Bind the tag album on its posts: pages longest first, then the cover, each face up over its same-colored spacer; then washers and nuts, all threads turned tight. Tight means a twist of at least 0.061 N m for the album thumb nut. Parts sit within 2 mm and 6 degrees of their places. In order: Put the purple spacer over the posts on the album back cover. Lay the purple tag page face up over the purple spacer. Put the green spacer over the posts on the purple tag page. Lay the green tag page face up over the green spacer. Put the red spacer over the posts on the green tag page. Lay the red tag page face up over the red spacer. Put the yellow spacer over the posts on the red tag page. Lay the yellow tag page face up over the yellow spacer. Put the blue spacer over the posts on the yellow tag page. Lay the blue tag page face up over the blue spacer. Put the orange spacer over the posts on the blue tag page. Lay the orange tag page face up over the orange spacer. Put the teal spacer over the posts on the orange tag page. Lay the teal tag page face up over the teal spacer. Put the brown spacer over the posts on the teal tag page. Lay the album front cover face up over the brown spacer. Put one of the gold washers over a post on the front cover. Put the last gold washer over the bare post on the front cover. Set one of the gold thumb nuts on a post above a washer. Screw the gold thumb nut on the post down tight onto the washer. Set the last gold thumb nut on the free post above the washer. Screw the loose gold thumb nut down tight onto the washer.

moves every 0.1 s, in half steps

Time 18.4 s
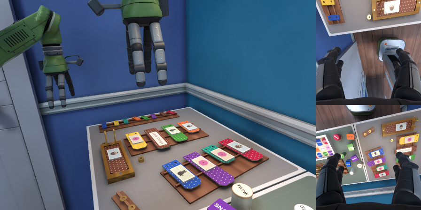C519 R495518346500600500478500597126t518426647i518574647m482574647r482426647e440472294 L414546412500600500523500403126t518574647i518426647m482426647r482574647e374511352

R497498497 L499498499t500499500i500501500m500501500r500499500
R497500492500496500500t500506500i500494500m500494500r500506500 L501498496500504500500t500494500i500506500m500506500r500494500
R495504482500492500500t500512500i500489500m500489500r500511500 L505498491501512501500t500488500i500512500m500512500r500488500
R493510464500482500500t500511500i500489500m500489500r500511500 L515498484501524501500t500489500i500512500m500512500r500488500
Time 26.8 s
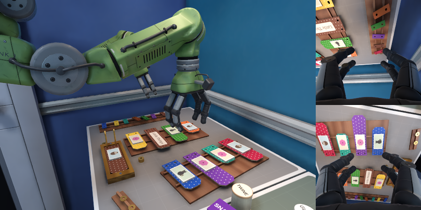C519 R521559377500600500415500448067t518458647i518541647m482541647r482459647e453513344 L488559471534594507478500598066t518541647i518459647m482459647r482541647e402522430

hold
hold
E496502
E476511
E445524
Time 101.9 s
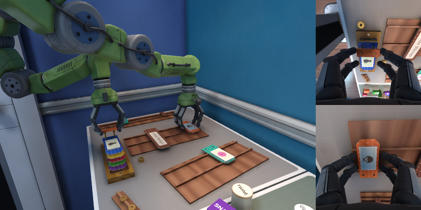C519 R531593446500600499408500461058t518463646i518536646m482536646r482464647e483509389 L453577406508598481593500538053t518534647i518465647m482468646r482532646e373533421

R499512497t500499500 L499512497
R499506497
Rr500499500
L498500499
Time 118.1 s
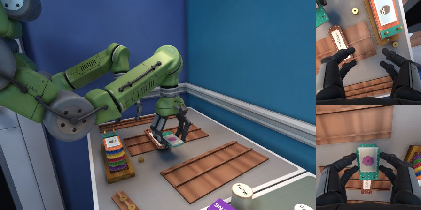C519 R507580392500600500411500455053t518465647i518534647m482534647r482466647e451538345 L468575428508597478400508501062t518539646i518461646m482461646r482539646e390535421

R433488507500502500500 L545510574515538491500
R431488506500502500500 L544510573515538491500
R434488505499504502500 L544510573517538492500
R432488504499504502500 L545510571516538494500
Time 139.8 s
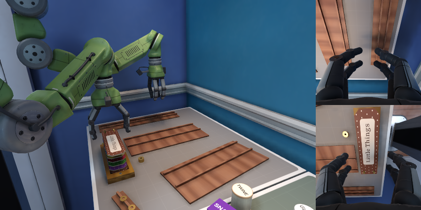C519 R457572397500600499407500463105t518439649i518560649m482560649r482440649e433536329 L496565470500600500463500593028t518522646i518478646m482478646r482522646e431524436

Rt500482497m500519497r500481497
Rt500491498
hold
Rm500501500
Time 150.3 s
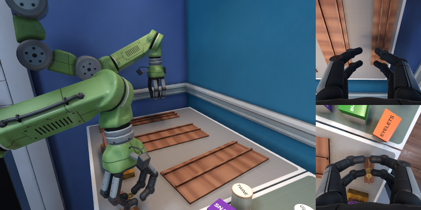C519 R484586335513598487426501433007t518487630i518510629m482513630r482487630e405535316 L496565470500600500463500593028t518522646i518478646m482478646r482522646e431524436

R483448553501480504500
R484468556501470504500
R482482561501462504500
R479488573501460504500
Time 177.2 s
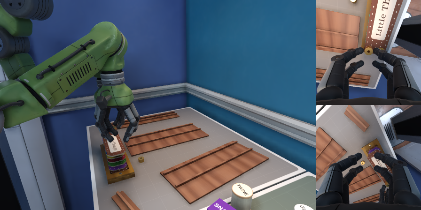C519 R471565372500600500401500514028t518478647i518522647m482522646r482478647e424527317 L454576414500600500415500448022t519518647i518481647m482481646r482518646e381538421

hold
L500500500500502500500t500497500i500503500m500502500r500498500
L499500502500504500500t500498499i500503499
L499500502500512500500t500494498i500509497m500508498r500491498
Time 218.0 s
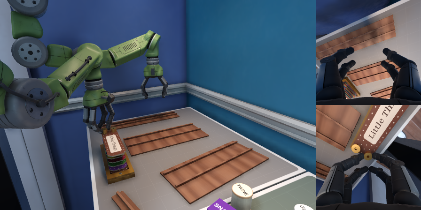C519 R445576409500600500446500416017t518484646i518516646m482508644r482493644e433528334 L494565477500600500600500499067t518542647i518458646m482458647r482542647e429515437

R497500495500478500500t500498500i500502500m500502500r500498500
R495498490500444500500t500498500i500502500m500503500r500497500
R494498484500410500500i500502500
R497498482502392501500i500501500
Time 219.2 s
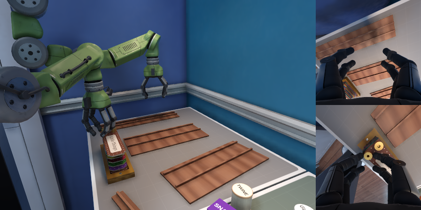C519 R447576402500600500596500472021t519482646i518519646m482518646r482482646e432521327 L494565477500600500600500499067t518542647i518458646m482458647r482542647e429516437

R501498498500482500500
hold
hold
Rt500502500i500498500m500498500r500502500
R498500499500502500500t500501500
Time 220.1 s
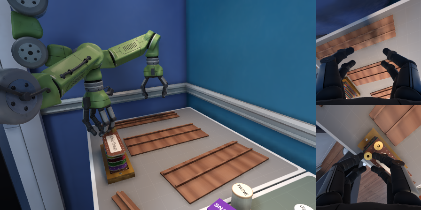C519 R446576403500600500584500445015t519484646i518515646m482511644r482490644e432523328 L494565477500600500600500499067t518542647i518458646m482458647r482542647e429516437

R485500508500610500500t500513495i500481492m500484493r500516493
R487498511500614500500i500482493m500488495
R490498514500614500500t500513495m500491496
R494500515500614500500
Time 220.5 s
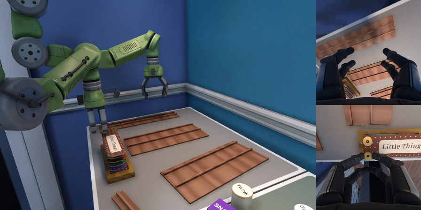C519 R444576406500600500528500404014t519485646i518515646m482506642r482494642e433526330 L494565477500600500600500499067t518542647i518458646m482458647r482542647e429516437

R497500516501614498500m500492497r500508497
R500498515500610500500
R502498513500598500500
R504498509500578500500t500511496i500484494m500493497r500507497
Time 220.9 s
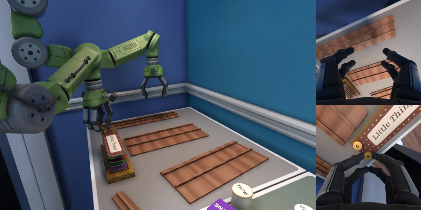C519 R444576409500600500456500410014t519485646i518515646m482506643r482494643e433530334 L494565477500600500600500499067t518542647i518458646m482458647r482542647e429516437

R503500503500546500500i500485494m500494497r500506497
Ri500486494m500495498r500505498
R499498498t500510496r500504498
Rt500509496i500487495m500496498
Rt500507498i500491497m500497499r500503499
Rt500502499i500497499m500499500r500501500
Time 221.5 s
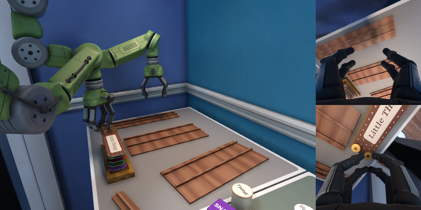C519 R445576410500600500445500416015t519484646i518515646m482507643r482494643e434531335 L494565477500600500600500499067t518542647i518458646m482458647r482542647e429516437

R499500498500498500500t500499500i500501500m500501500r500499500
R499500496501490498500t500499500i500501500m500501500
R497500495501478498500t500498500i500502500m500502500r500498500
R497500489500444500500m500502500
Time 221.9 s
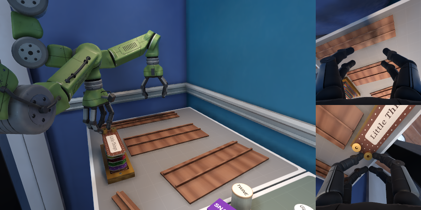C519 R445576409501600500455500411019t519482646i518517646m482508643r482492643e433531335 L494565477500600500600500499067t518542647i518458646m482458647r482542647e429516437

R494500484500410500500
R495498480500390500500m500504501r500495501
R499498481500386500500m500506502r500493502
R503498482500386500500i500501500m500506502r500493502
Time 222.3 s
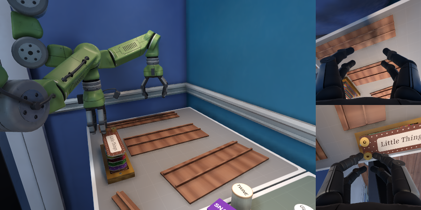C519 R444576405500600500530500405020t519481646i518518646m482513645r482487645e433528331 L494565477500600500600500499067t518542647i518458646m482458647r482542647e429516437

R507500483500388500500m500505501
R509500484500388500500m500504501r500497501
R512500487500388500500m500503501r500497501
R511498491500402500500
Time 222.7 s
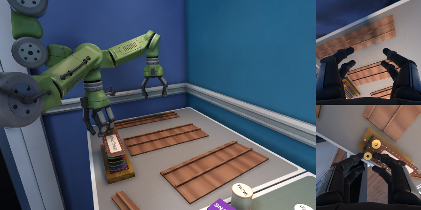C519 R447576403500600500589500454021t519481646i518518646m482517646r482483646e432524328 L494565477500600500600500499067t518542647i518458646m482458647r482542647e429516437

R510498495500422500500
R506500495500454500500
Rm500501500
hold
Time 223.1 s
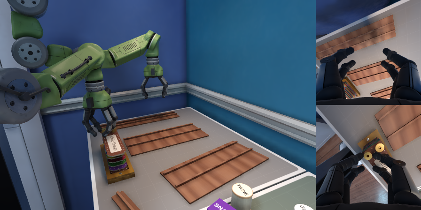C519 R448576402500600500598500480021t519481646i518519646m482518646r482482646e432522327 L494565477500600500600500499067t518542647i518458646m482458647r482542647e429516437

R498498499501500498500
hold
hold
R499500498t500502500i500498500m500498500r500502500
R499500498500504500500t500504500i500496500m500496500r500504500
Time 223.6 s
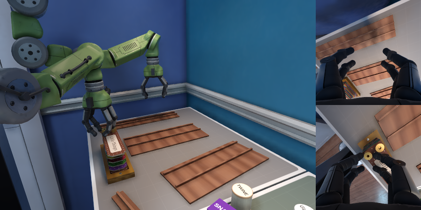C519 R448576402500600500598500480021t519482646i518518646m482518646r482482646e432522327 L494565477500600500600500499067t518542647i518458646m482458647r482542647e429516437

R496500499500510500500
R496500499500522500500t500502499i500496499m500497499r500504499
R491500502500556500500t500506497i500490496m500492497r500509496
R486500504502590501500t500510495i500484493m500486494r500514493
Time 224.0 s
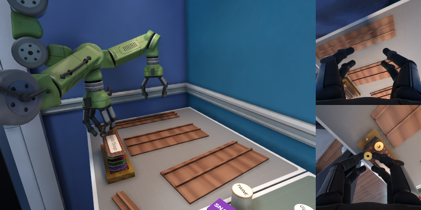C519 R447576403500600500592500461016t519484646i518515646m482513645r482488645e432523328 L494565477500600500600500499067t518542647i518458646m482458647r482542647e429516437

R485498510502610501500t500511495m500487494r500513494
R487498511500614500500t500512495i500484493m500490495r500509496
R490498514500614500500t500513496i500482493m500491497r500508497
R492498514500614500500r500508497
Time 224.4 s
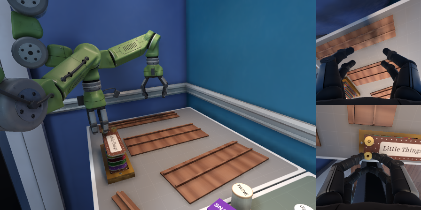C519 R444576405500600500538500407014t519485646i518514646m482506642r482495642e433527330 L494565477500600500600500499067t518542647i518458646m482458647r482542647e429516437

R496498515500614500500t500513495
R500500515500610500500t500512495i500484493m500493496r500507497e503510520
R502500513502598501500t500510496i500487495m500496498r500504499
R505498510502578501500t500508497i500489496m500498499r500502500
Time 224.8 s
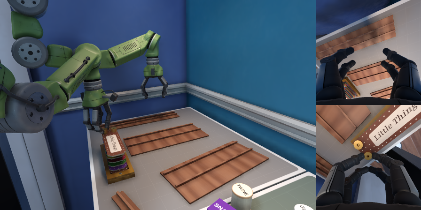C519 R444576409500600500463500407014t519485646i518514646m482506643r482494643e433530334 L494565477500600500600500499067t518542647i518458646m482458647r482542647e429516437

R503498503500546500500t500507497i500490496m500499500r500501500
R501500498500518500500i500491497m500500499r500501500
Rt500506498i500492497m500501500r500499500
Ri500493497
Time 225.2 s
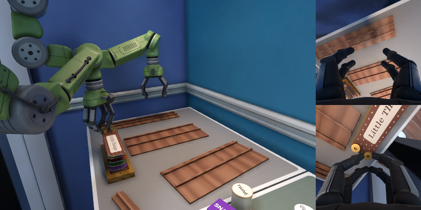C519 R445576410500600500445500417015t519484646i518514646m482508643r482493643e433531335 L493565477500600500600500499067t518542647i518458646m482458647r482542647e429516437

Rt500504498i500495498
Rt500502499i500498499r500501500
R499498498500496500500t500499500i500501500r500501500
R499498496500490500500t500499500i500501500m500501500r500499500
R498500493500478500500t500498500i500502500m500502500r500498500
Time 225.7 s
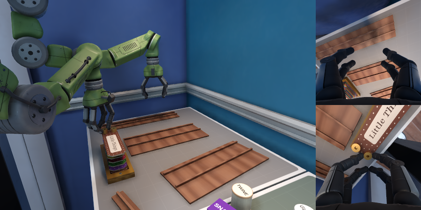C519 R445576409500600500449500414018t519482647i518516646m482509643r482493643e433531335 L494565477500600500600500499067t518542647i518458646m482458647r482542647e429516437

R497500489500444500500t500498500i500502500m500503500r500497500
R494498486500410500500
R497498482500392500500
R499498481500386500500t500501500i500501500m500504502r500494502
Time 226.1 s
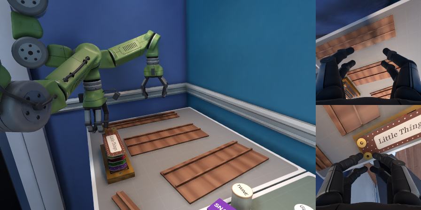C519 R444576406500600500509500400021t519481647i518518646m482511644r482490644e433528332 L494565477500600500600500499067t518542647i518458646m482458647r482542647e429516437

R504500480501386498500m500506502r500493502
R505500483501386498500m500506502r500493502
R509500484500386500500
R512498487500390500500r500497501
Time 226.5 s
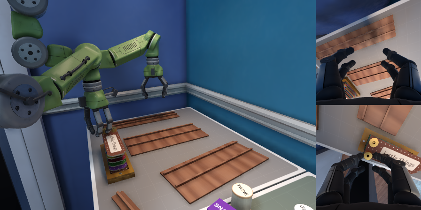C519 R446576403500600500579500438021t519482647i518518646m482517646r482483646e433524329 L494565477500600500600500499067t518542647i518458646m482458647r482542647e429516437

R513500491500402500500t500499500m500502501
R510500495500422500500
R506498495500454500500
hold
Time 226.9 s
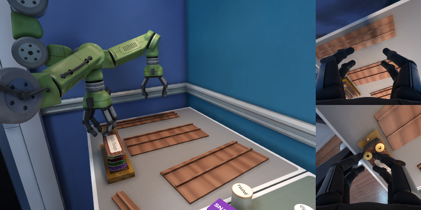C519 R448576402500600500598500480022t519481647i518518646m482518646r482482646e432522327 L494565477500600500600500499067t518542647i518458646m482458647r482542647e429516437

hold
R498500499
Rt500503500i500498500m500497500r500502500
Rt500502500
R498498499500502500500t500506498i500491497m500491497r500508497
R496498499500510500500t500501500i500497500m500498500r500503500
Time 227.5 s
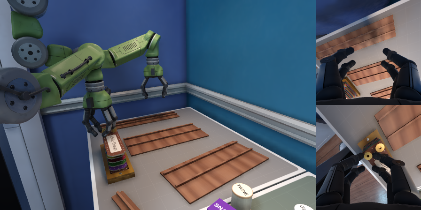C519 R448576403500600500598500479018t519483646i518517646m482515646r482485646e432522328 L494565477500600500600500499067t518542647i518458646m482458647r482542647e429516437

R494500498500522500500t500505498i500494498m500494498r500505498
R489500501500556500500t500510496i500487495m500490496r500510496
R486500504500590500500t500514494i500481491m500484492r500515493
R485498508500610500500i500482492m500487494
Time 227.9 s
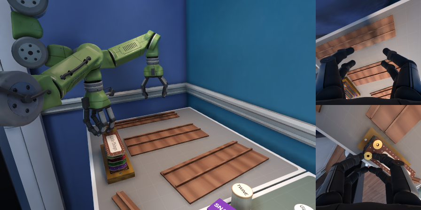C519 R446576403500600500584500445015t518484646i518515646m482506642r482493642e432524328 L494565477500600500600500499067t518542647i518458646m482458647r482542647e429516437

R487498511500614500500t500513495i500481492
R490498514500614500500
R493498517500614500500i500482493r500509497
R497500516500614500500
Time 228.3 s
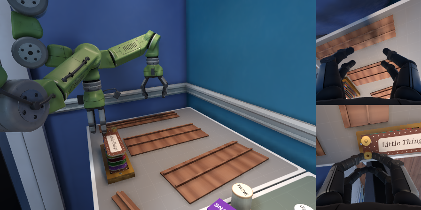C519 R444576406500600500518500402015t518484646i518515646m482505642r482494642e433528332 L494565477500600500600500499067t518542647i518458646m482458647r482542647e429516437

R500500515500610500500
R503500511501598498500
R504498509501580498500i500484493m500492496r500507496
R503498503500546500500t500512496i500484494m500493497r500506497
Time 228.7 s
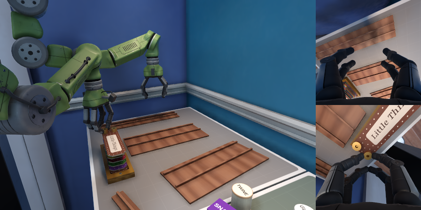C519 R445576409500600500451500413015t518484646i518515646m482506643r482494643e433531335 L493565477500600500600500499067t518542647i518458646m482458647r482542647e429516437

R502498499500518500500i500485494m500494497
Rt500508498i500490497m500499500r500501500
Rt500509497i500489496m500498500
Rt500507497i500492497m500498499
R499500498500498500500t500502499i500497499m500499499r500501499
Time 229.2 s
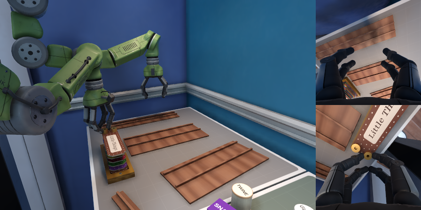C519 R445576410500600500444500417016t518484647i518515646m482507643r482493643e434532336 L493565477500600500600500499067t518542647i518458646m482458647r482542647e429516437

R499500498500496500500t500499500i500500499m500500499r500500499
R499500496500490500500t500499500i500501500m500501500r500499500
R498500493500478500500t500498500i500501500m500502500r500498500
R497500489500444500500t500498500i500501500r500498500
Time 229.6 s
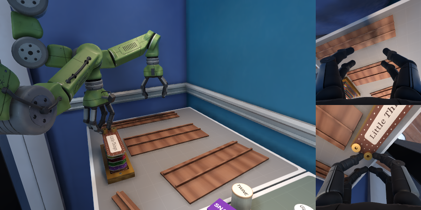C519 R445576409500600500451500413019t518482647i518517646m482508643r482492643e433531335 L494565477500600500600500499067t518542647i518458646m482458647r482542647e429516437

R494498484500410500500i500501500
R495498482502390501500m500505501r500496501
R499500481500386500500m500507502r500493502
R503500482500386500500i500501500m500508503r500493503e497474480 Le500502500
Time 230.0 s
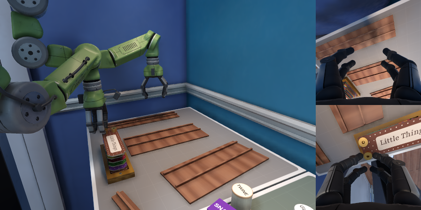C519 R444576406500600500520500402021t518481647i518518646m482512644r482488644e433528331 L494565477500600500600500499067t518542647i518458646m482458647r482542647e429516437

R507498483500386500500r500494502
R509498484500388500500m500504502r500496502
R510500486500390500500
R511500491500402500500
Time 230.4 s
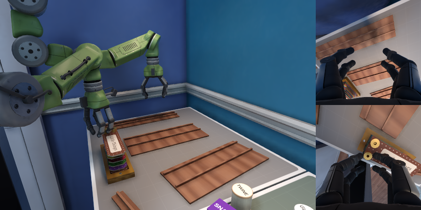C519 R447576403500600500589500453022t518481647i518519646m482518647r482482647e432522328 L494565477500600500600500499067t518542647i518458646m482458647r482542647e429516437

R510500493500422500500m500501500
R506500495501454498500
hold
R498498499502496501500
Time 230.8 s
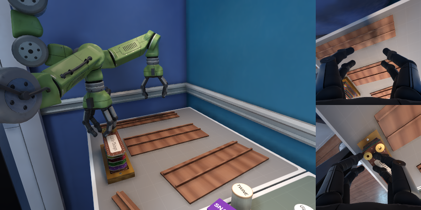C519 R448576403500600500598500480022t518481647i518519646m482519647r482482647e432522327 L494565477500600500600500499067t518542647i518458646m482458647r482542647e429516437

hold
R499498498500500500500
hold
hold
R498500499500502500500t500503500i500498500m500497500r500503500
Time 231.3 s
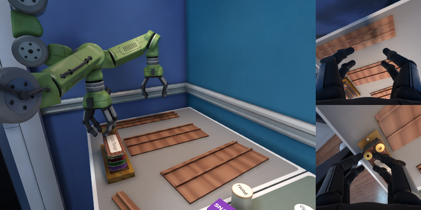C519 R448576403500600500598500480022t518481647i518519646m482519647r482482647e432522327 L494565477500600500600500499067t518542647i518458646m482458647r482542647e429516437

R498500499500504500500t500502499m500497499r500503499
R496500499500510500500t500507498i500491498m500491497r500509497
R494500498500522500500t500503500i500497500m500497500r500502500
R491498502500556500500t500504499i500494498m500495499r500505499
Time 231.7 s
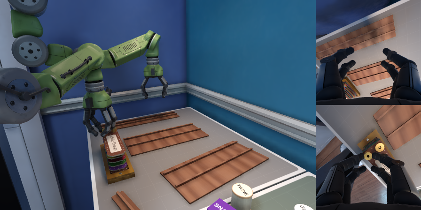C519 R447576403500600500596500473016t518484646i518516646m482513645r482488645e432522328 L494565477500600500600500499067t518542647i518458646m482458647r482542647e429516437

R486498504500590500500t500509497i500487495m500490496r500510496
R485500508500610500500t500512495i500482492m500485493r500516493
R487500511500614500500t501511495i500485493m500490495r500511495
R490500514500614500500t501511496i500485495m500493498r500507498
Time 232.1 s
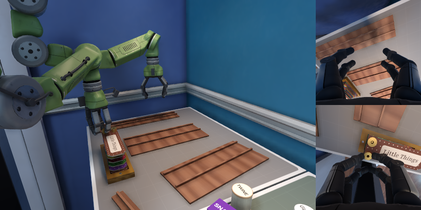C519 R445576405500600500555500417014t518485646i518514646m482506643r482494643e433526329 L494565477500600500600500499067t518542647i518458646m482458647r482542647e429516437

R494498515500612500500t500510497i500487496m500495499r500505499
R497498516500612500500i500488496r500504499
R500500515500610500500t500508497i500489496m500497499r500503499
R502500513500600500500t500506498i500492497m500500499r500500499
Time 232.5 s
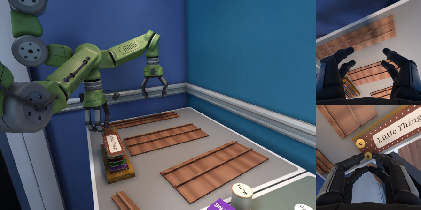C519 R444576408500600500479500402014t518485647i518515646m482506644r482494644e433529334 L494565477500600500600500499067t518542647i518458646m482458647r482542647e429516437

R504500509500580500500t500505498i500494498m500502500r500498500
R503500503500546500500t500504499i500496499m500503501r500497501
Rt500503499i500497499m500504502r500497502
R499500498500502500500
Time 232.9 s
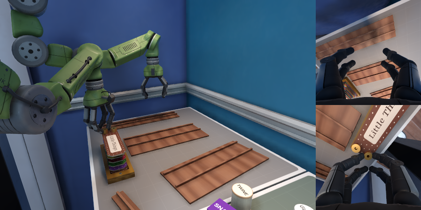C519 R445576410500600500445500417015t518485647i518516647m482509645r482491645e434531336 L494565477500600500600500499067t518542647i518458646m482458647r482542647e429516437

Ri500497499r500498501
Rt500502499i500498499
Rt500501500i500499500m500499500r500500499
R499500496500498500500t500499500i500501500m500500499
R499500496501490498500t500499500i500501500m500501500r500499500
R497500495501478498500t500498500i500502500m500502500r500498501
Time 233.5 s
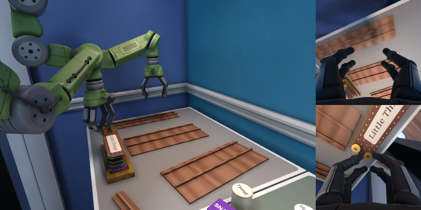C519 R445576409500600500447500415018t518483647i518517647m482511645r482490645e434531335 L494565477500600500600500499067t518542647i518458646m482458647r482542647e429516437

R495498490500444500500t500498500i500503500m500503500r500497501
R494498484500410500500t500497500m500503500r500497500
R497498480502390501500t500499500i500501500m500504501r500495501
R501500482500386500500m500504501r500495501
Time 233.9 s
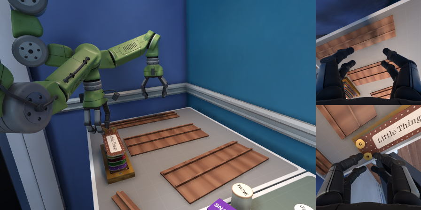C519 R444576407500600500499500400023t518480647i518519647m482514645r482486646e433529332 L494565477500600500600500499067t518542647i518458646m482458647r482542647e429516437

R503500482500386500500m500504501r500495501
R505498483500388500500
R509498484500388500500m500502501
R512500487500390500500
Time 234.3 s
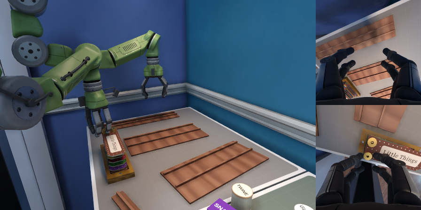C519 R446576403500600500578500438023t518481647i518519647m482518646r482482647e433524328 L494565477500600500600500499067t518542647i518458646m482458647r482542647e429516437

R511500491500402500500
R508498494500420500500
R505498497500452500500
hold
